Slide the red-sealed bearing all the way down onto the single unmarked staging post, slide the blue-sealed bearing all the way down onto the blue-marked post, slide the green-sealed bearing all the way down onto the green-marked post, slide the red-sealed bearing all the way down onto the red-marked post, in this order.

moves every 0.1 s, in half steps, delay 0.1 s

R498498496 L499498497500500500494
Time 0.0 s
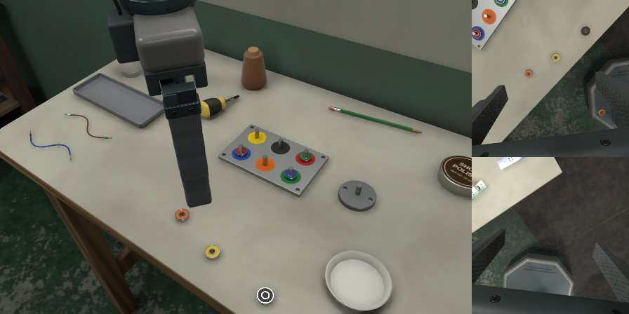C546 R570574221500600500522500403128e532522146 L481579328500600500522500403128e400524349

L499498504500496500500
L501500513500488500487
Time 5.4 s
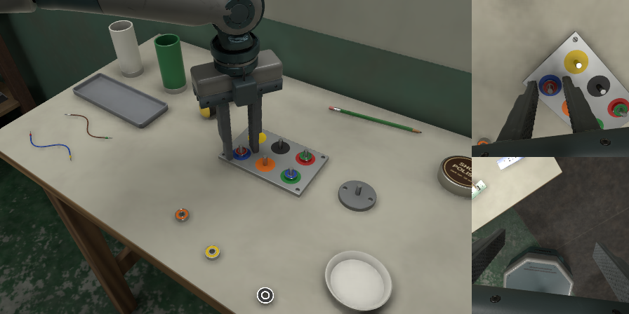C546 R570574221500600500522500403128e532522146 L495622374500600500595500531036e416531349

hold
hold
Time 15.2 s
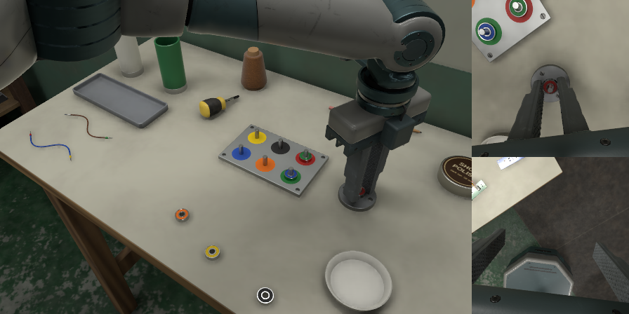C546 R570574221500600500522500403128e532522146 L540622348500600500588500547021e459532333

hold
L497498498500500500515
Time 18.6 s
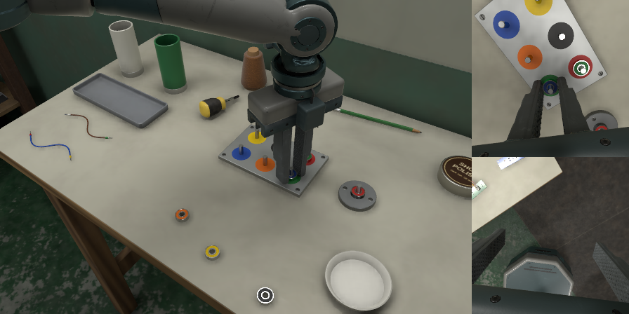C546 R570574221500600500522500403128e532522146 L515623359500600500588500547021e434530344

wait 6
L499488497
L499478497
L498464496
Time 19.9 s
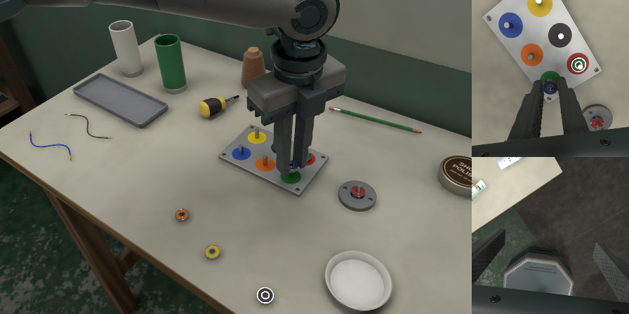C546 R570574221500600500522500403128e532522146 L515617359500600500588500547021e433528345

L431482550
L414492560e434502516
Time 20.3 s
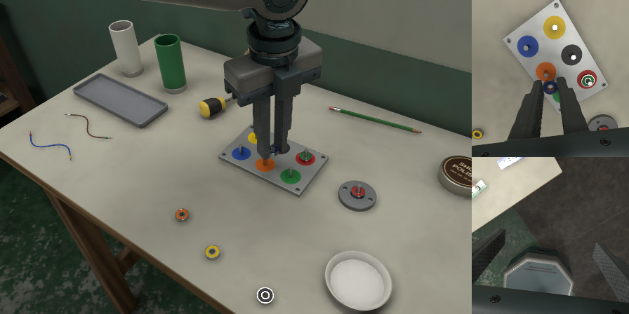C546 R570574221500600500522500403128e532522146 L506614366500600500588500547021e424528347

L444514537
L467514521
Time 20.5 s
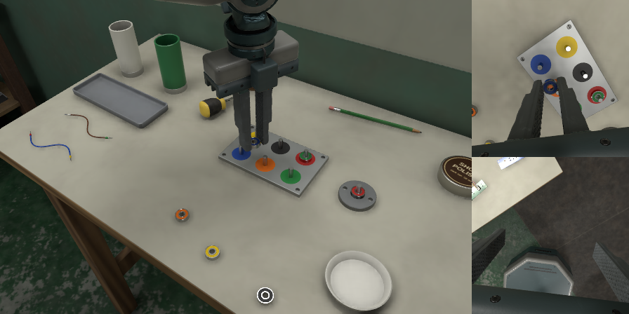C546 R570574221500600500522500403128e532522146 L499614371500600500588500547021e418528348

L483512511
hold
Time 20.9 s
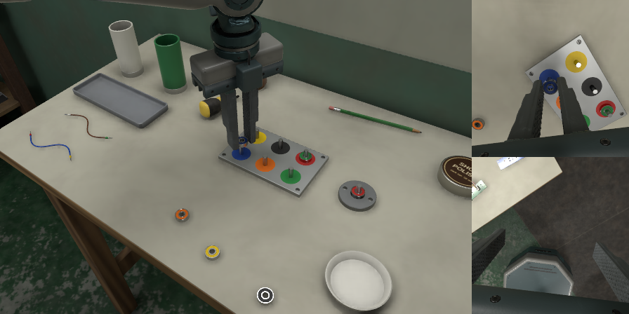C546 R570574221500600500522500403128e532522146 L495616374500600500588500547021e416529349

hold
hold
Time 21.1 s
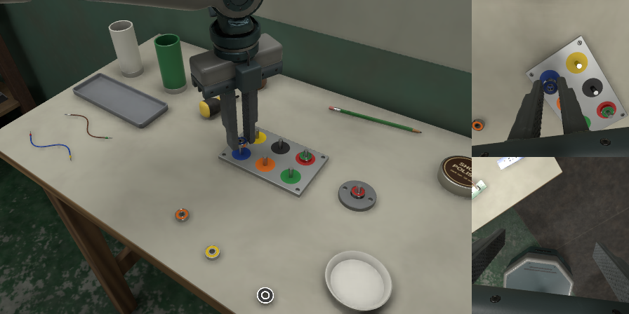C546 R570574221500600500522500403128e532522146 L495617374500600500588500547021e416529349

L499500497
L498502496
L498504496
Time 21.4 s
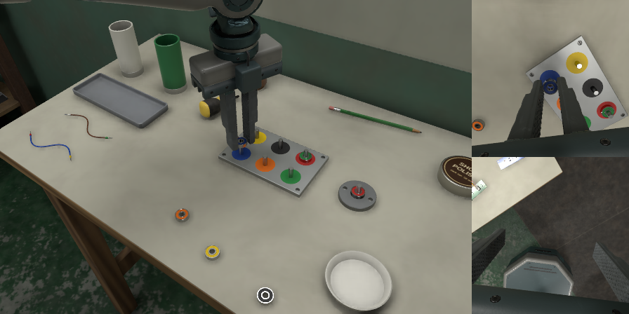C546 R570574221500600500522500403128e532522146 L495617374500600500588500547021e416529349

L497504498
L498504499
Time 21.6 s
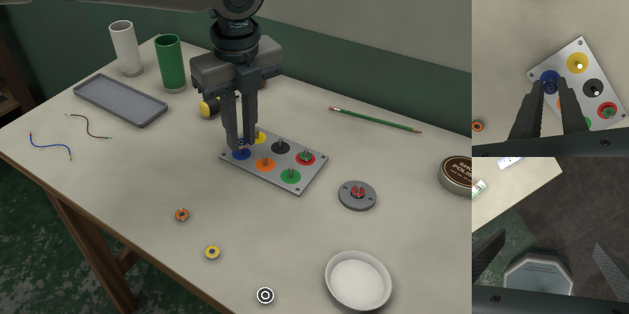C546 R570574221500600500522500403128e532522146 L495617374500600500588500547021e416530349

L498504499
L499504497
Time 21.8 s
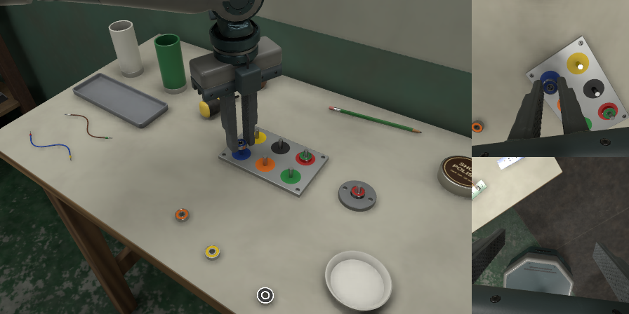C546 R570574221500600500522500403128e532522146 L495618374500600500588500547021e416530349

L499504497
L499504497
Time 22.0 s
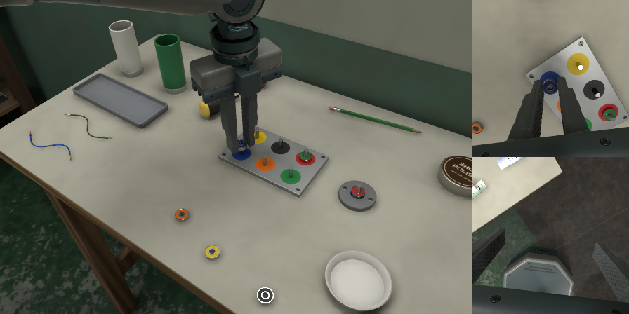C546 R570574221500600500522500403128e532522146 L495619374500600500588500547021e416530349

L499508497
L499510497
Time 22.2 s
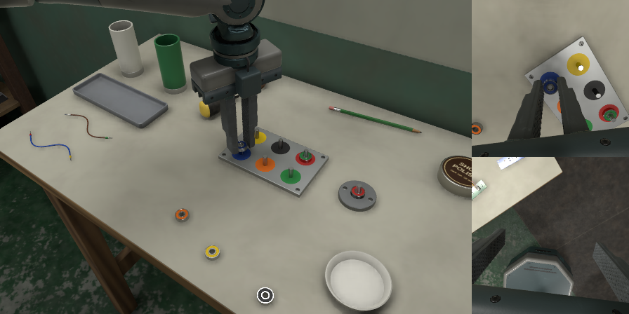C546 R570574221500600500522500403128e532522146 L495619374500600500588500547021e416530349

L499512497
L499512497
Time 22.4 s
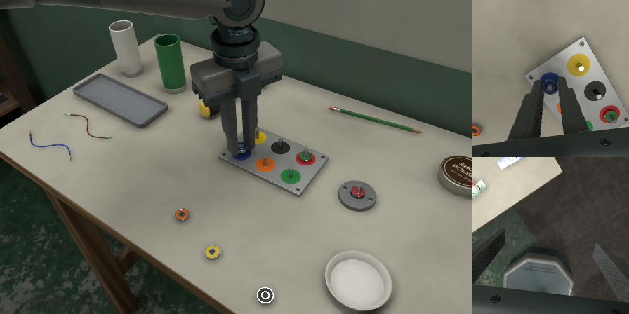C546 R570574221500600500522500403128e532522146 L495620374500600500588500547021e416531349

L499512497
L499508497
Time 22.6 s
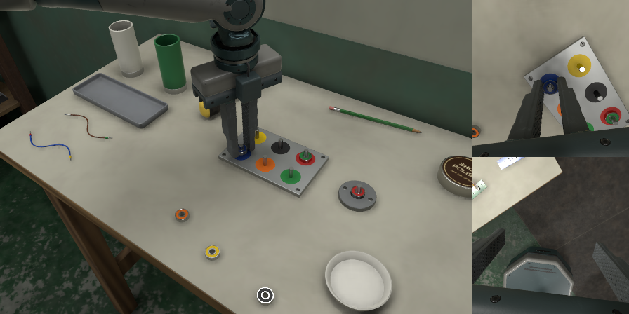C546 R570574221500600500522500403128e532522146 L495621374500600500588500547021e416531349

L499504497
hold
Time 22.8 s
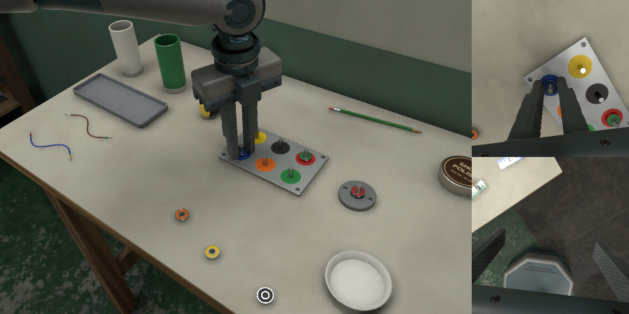C546 R570574221500600500522500403128e532522146 L495622374500600500588500547021e417531349

hold
L499500497500500500515
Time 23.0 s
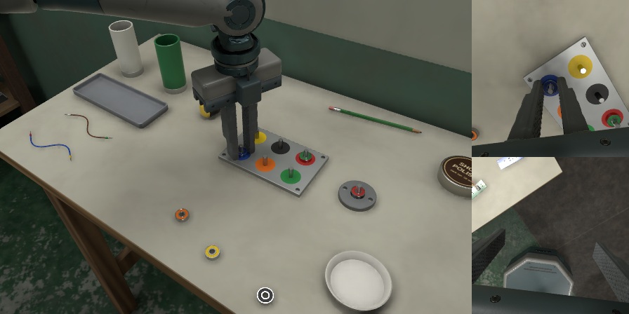C546 R570574221500600500522500403128e532522146 L495623374500600500588500547021e417531349

hold
hold
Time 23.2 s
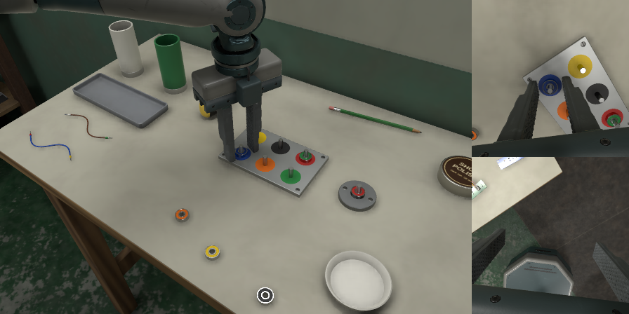C546 R570574221500600500522500403128e532522146 L495623374500600500588500547036e417531349

hold
L497496498
L497488498
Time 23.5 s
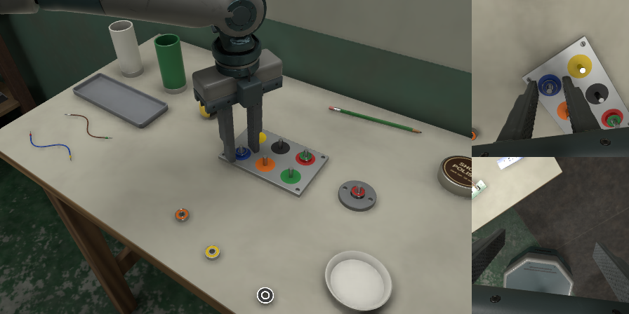C546 R570574221500600500522500403128e532522146 L495623374500600500588500547036e417531349

L497476498
L499462497
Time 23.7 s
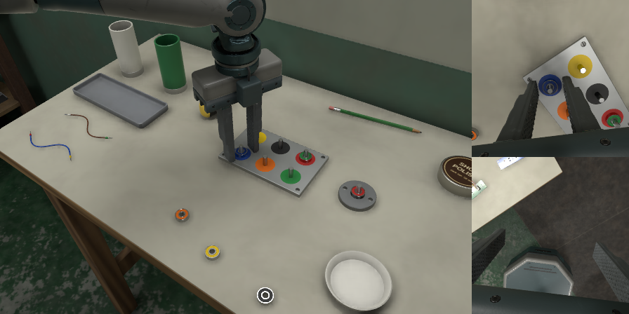C546 R570574221500600500522500403128e532522146 L495622374500600500588500547036e417531349

L501454496
L512456493
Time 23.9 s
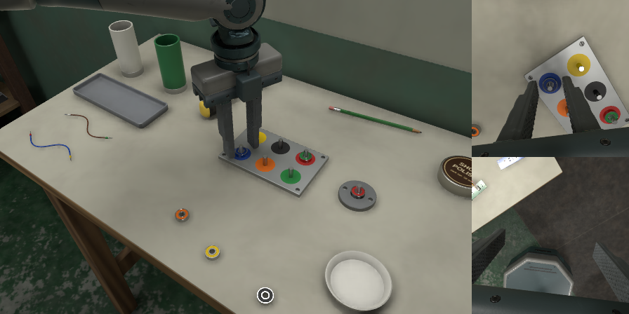C546 R570574221500600500522500403128e532522146 L495620374500600500588500547036e416531349

L530462491
L562472486e572486486
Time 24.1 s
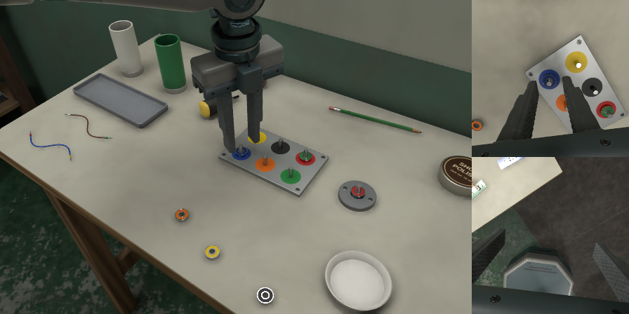C546 R570574221500600500522500403128e532522146 L496616374500600500588500547036e416530349

L592482482e605486476
L614492477e624490465
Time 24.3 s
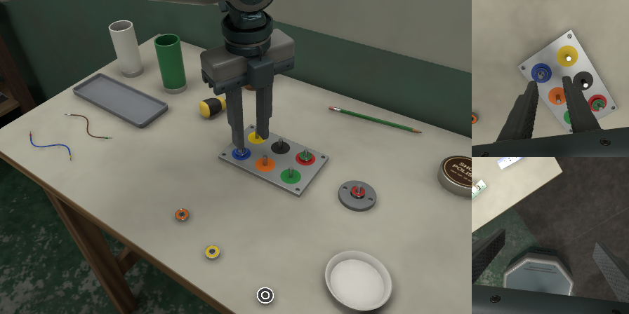C546 R570574221500600500522500403128e532522146 L501614373500600500588500547036e419529348

L619500476e634498457
L599510477e613512460
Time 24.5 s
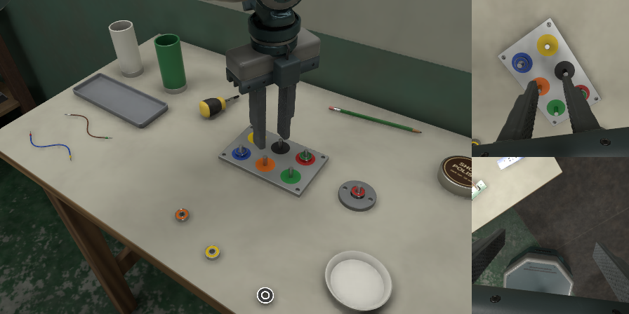C546 R570574221500600500522500403128e532522146 L511614371500600499588501547036e429528346

L572518483e587518467
L540526491e556520477
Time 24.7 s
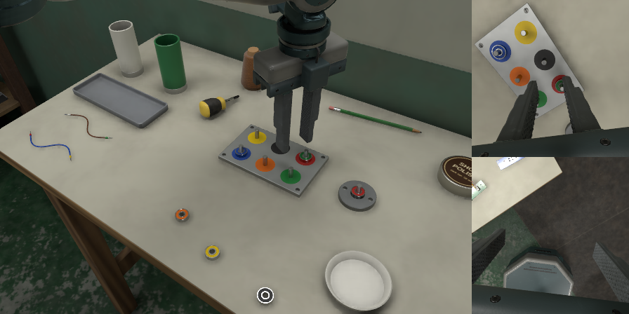C546 R570574221500600500522500403128e532522146 L520616370499600500588501547036e441528342

L519532493
L507532497
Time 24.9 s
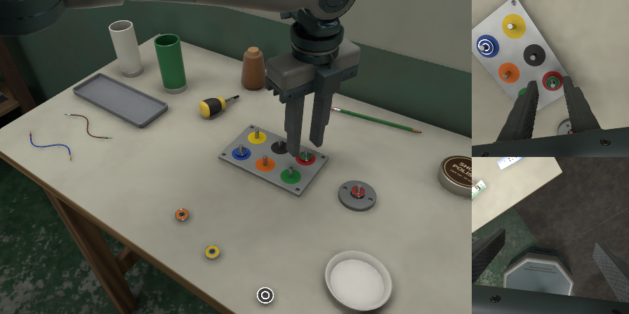C546 R570574221500600500522500403128e532522146 L522617369499600500588501547036e443529341

L501526498
L499518497
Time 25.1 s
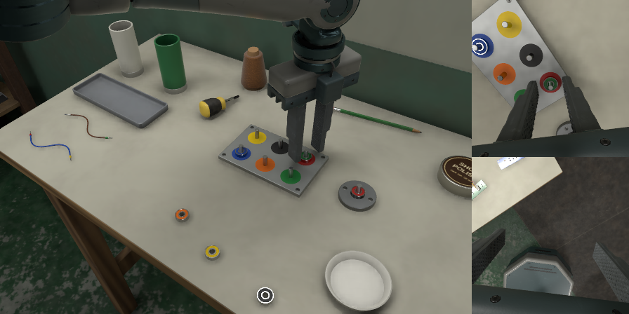C546 R570574221500600500522500403128e532522146 L523620369499600500588501547036e445530340

L499510497
hold
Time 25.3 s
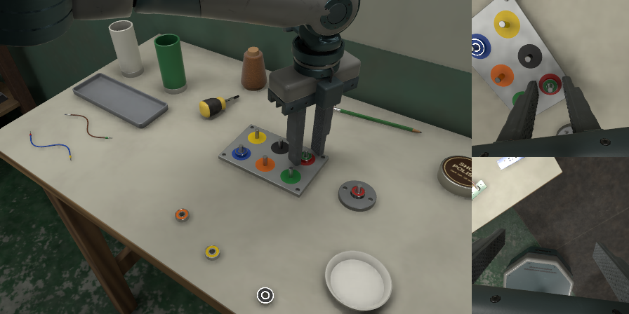C546 R570574221500600500522500403128e532522145 L523622369500600500588500547036e445532340

L497500498
hold
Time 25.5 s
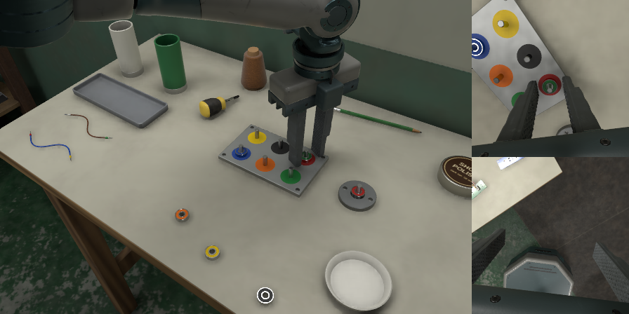C546 R570574221500600500522500403128e532522145 L523622369500600500588500547036e445532340

L497498498
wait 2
L498496496500500500464
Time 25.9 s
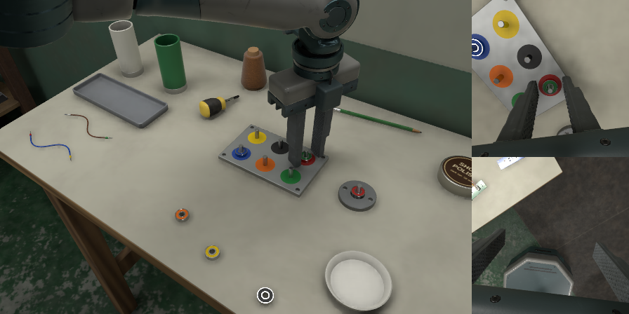C546 R570574221500600500522500403128e532522146 L523623369500600500588500547036e445532340

hold
hold
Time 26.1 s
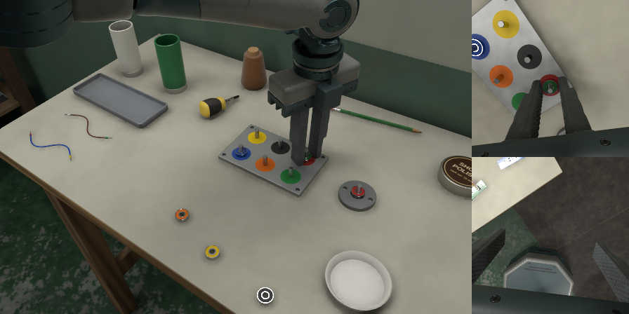C546 R570574221500600500522500403128e532522146 L523623369500600500588500547021e445532340

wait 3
L499488497
L499478497
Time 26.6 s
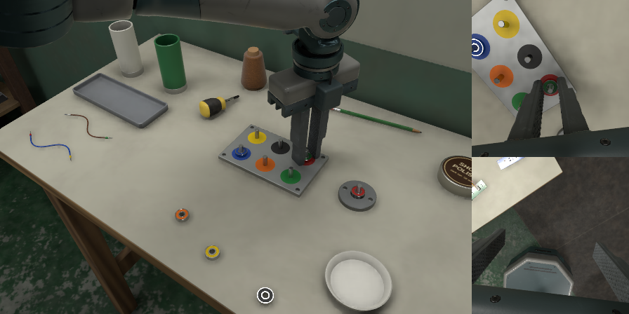C546 R570574221500600500522500403128e532522146 L523623369500600500588500547021e445532340

L499464497
L498454496
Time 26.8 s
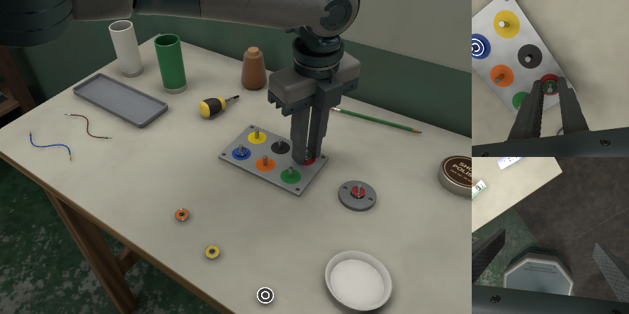C546 R570574221500600500522500403128e532522146 L523621369499600500588501547021e445531340

L492454490
L484460477
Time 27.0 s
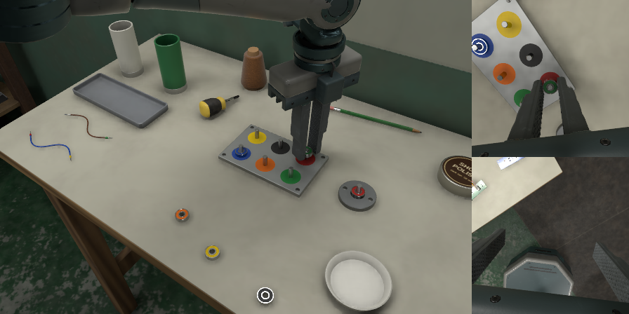C546 R570574221500600500522500403128e532522145 L523619369499600500588501547021e445530340

L471472461
L461484447
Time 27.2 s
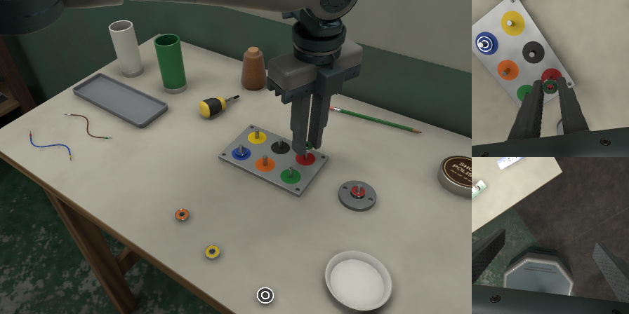C546 R570574221500600500522500403128e532522145 L522615368500600500588500547021e442529341

L460500449
L467512456e470496509
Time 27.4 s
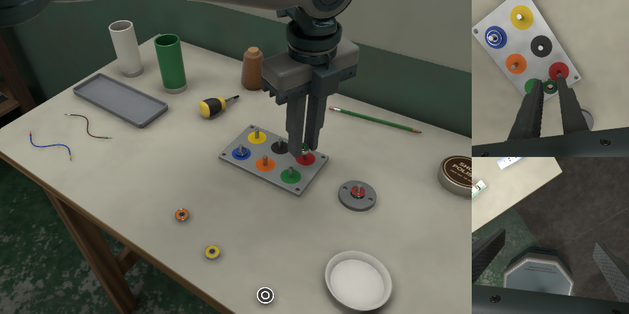C546 R570574221500600500522500403128e532522145 L519614364500600500588500547021e438527343

L478516471
L488514485
